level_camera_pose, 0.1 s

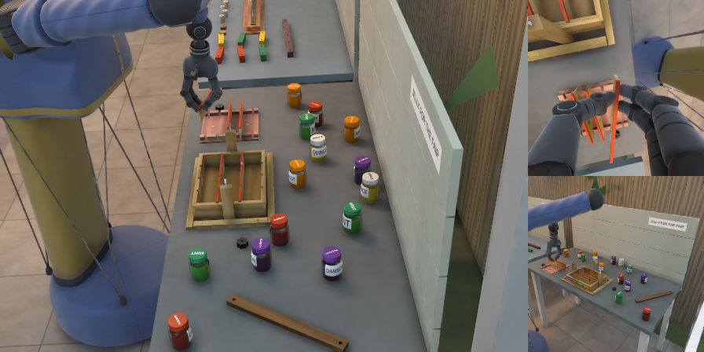R -265 1035 1884, -9 100 3, -96 -9 25, 0, tips 0 -11 174, 15 11 176, -15 11 177. Base. Camera 1185, -4 58 82, 100 6 0
R434759721491600503404491525000t500500500i500500500m500500500 B500500500

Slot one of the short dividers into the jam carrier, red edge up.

R435752710492600505409490540000t500514493i500489495m500488495
